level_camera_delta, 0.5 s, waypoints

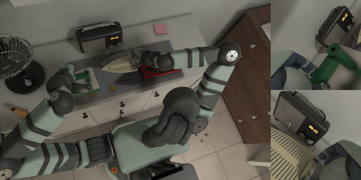R 75 829 441, -20 98 -6, -28 1 96, 16, tips 12 19 104, 12 59 105, 5 37 53, -9 36 47. L -185 712 286, 0 100 0, 20 0 -98, 18, tips 14 -25 104, 15 -56 105, 4 -54 105, -11 -52 102. Base. Camera 1016, 9 94 32, 100 -10 0

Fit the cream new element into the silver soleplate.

R500500500500500500486t504537484i507465483m500500501r500500501 L500500501500500500485t501468484i502521492m500509497r500502499 B501500490
